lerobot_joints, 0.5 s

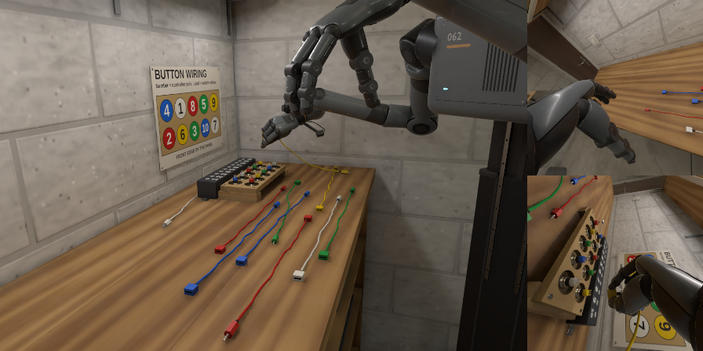R joints -36 24 47 117 78 -46 -88, 335 -639 984, 51 -54 -67, 83 52 21, 1, tips 13 35 123, 25 61 125, 6 45 63, -14 43 56. L joints 48 46 -28 119 43 -102 53, 586 153 1189, 0 0 -100, -100 0 0, 96, tips 17 13 122, 29 -106 123, 6 -107 125, -18 -107 121. Torso joints 743. Base. Camera 860 558 1226, -38 -89 -27, -92 40 -2
{"right_j1.pos": -35.6, "right_j2.pos": 24.1, "right_j3.pos": 46.9, "right_j4.pos": 117.0, "right_j5.pos": 78.0, "right_j6.pos": -46.2, "right_j7.pos": -87.7, "right_grip.pos": 1, "right_thumb_x.pos": 13.0, "right_thumb_y.pos": 35.0, "right_thumb_z.pos": 122.8, "right_index_x.pos": 24.7, "right_index_y.pos": 60.7, "right_index_z.pos": 124.9, "right_middle_x.pos": 5.6, "right_middle_y.pos": 44.9, "right_middle_z.pos": 63.1, "right_ring_x.pos": -13.6, "right_ring_y.pos": 43.0, "right_ring_z.pos": 56.4, "left_j1.pos": 47.8, "left_j2.pos": 45.9, "left_j3.pos": -27.6, "left_j4.pos": 119.0, "left_j5.pos": 42.9, "left_j6.pos": -102.0, "left_j7.pos": 52.6, "left_grip.pos": 100, "left_thumb_x.pos": 16.9, "left_thumb_y.pos": 12.6, "left_thumb_z.pos": 122.0, "left_index_x.pos": 29.1, "left_index_y.pos": -106.0, "left_index_z.pos": 123.5, "left_middle_x.pos": 5.6, "left_middle_y.pos": -106.9, "left_middle_z.pos": 124.6, "left_ring_x.pos": -18.0, "left_ring_y.pos": -107.0, "left_ring_z.pos": 121.0, "t1.pos": 742.7, "forward.pos": 0.0, "left.pos": 0.0, "turn_left.pos": 0.0}

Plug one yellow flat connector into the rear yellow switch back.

{"right_j1.pos": -32.5, "right_j2.pos": 23.9, "right_j3.pos": 44.3, "right_j4.pos": 111.4, "right_j5.pos": 81.2, "right_j6.pos": -44.3, "right_j7.pos": -97.9, "right_grip.pos": 0, "right_thumb_x.pos": 19.0, "right_thumb_y.pos": 45.0, "right_thumb_z.pos": 120.8, "right_index_x.pos": 23.7, "right_index_y.pos": 50.7, "right_index_z.pos": 121.8, "right_middle_x.pos": 5.6, "right_middle_y.pos": 45.0, "right_middle_z.pos": 63.8, "right_ring_x.pos": -13.4, "right_ring_y.pos": 42.6, "right_ring_z.pos": 56.9, "left_j1.pos": 47.7, "left_j2.pos": 45.9, "left_j3.pos": -27.5, "left_j4.pos": 119.1, "left_j5.pos": 42.9, "left_j6.pos": -102.0, "left_j7.pos": 52.6, "left_grip.pos": 100, "left_thumb_x.pos": 16.9, "left_thumb_y.pos": 12.6, "left_thumb_z.pos": 122.0, "left_index_x.pos": 29.1, "left_index_y.pos": -106.0, "left_index_z.pos": 123.5, "left_middle_x.pos": 5.6, "left_middle_y.pos": -106.9, "left_middle_z.pos": 124.6, "left_ring_x.pos": -18.0, "left_ring_y.pos": -107.0, "left_ring_z.pos": 121.0, "t1.pos": 742.7, "forward.pos": 0.0, "left.pos": 0.0, "turn_left.pos": 0.0}
